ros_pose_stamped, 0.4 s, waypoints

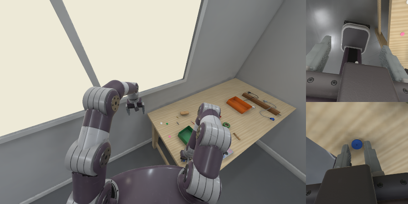R 234 -285 26, -1 0 -100, -24 -97 0, 28. L 510 50 323, 0 0 -100, 0 -100 0, 94. Base. Camera 24 -12 908, 70 -9 -71, -13 -99 0
right_pose: {position: {x: 0.2339, y: -0.2854, z: 0.0257}, orientation: {x: -0.992, y: 0.122, z: 0.006, w: 0.002}}
right_gripper: {position: 0.0280}
left_pose: {position: {x: 0.5102, y: 0.0499, z: 0.3232}, orientation: {x: -1.000, y: 0.000, z: 0.001, w: 0.001}}
left_gripper: {position: 0.0940}
base: {forward: 0.0000, left: 0.0000, turn_left: 0.000}

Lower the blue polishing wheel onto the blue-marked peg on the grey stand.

right_pose: {position: {x: 0.2335, y: -0.2858, z: 0.0116}, orientation: {x: -0.992, y: 0.122, z: 0.005, w: 0.002}}
left_pose: {position: {x: 0.5100, y: 0.0499, z: 0.3233}, orientation: {x: -1.000, y: 0.000, z: 0.001, w: 0.001}}
base: {forward: 0.0001, left: 0.0000, turn_left: 0.000}
